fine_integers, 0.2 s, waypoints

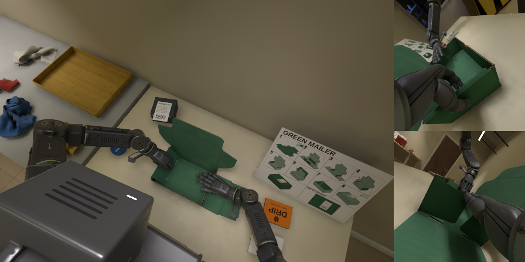R 370 -53 22, -7 53 -85, 8 85 52, 25, tips 47 87 63, 23 121 81, 4 129 86, -15 122 82, -33 104 70. L 355 172 59, 1 -1 -100, -3 100 -1, 31, tips 13 -16 104, 17 -57 104, 3 -60 105, -11 -57 102, -23 -58 92. Base. Camera 141 -112 1036, 41 22 -89, 48 -88 1
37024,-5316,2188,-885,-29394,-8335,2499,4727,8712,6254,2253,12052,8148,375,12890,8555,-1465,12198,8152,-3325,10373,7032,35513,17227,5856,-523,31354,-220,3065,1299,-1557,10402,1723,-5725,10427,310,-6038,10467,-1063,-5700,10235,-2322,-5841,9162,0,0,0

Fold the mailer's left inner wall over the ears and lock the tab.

36935,-5298,1824,-886,-29349,-8308,2629,5027,8512,6354,2239,11978,8164,368,12891,8555,-1462,12146,8183,-3329,10191,7292,35506,17604,5103,-523,31364,-225,2437,1299,-1956,10402,1723,-5325,10427,310,-5837,10467,-1065,-5457,10235,-2322,-5541,9162,-5,-1,1
